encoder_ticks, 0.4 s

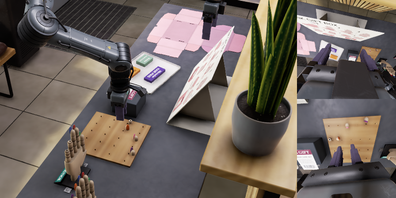R joints 43 64 -82 103 -57 -26 -69, 342 -353 119, 2 1 -100, 15 -99 0, 27. L joints 44 -20 -25 66 10 -114 22, 575 -54 377, 0 0 -100, 0 -100 0, 94. Torso joints 629. Base. Camera 821 -1441 1163, -25 73 -63, 94 35 3
2536,2776,1111,3219,1404,1748,1259,27,2553,1821,1766,2802,2162,749,2298,94,629,0,0,2048

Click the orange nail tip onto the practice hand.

2543,2685,1075,3145,1417,1731,1083,27,2553,1821,1766,2802,2162,749,2298,94,629,0,0,2048
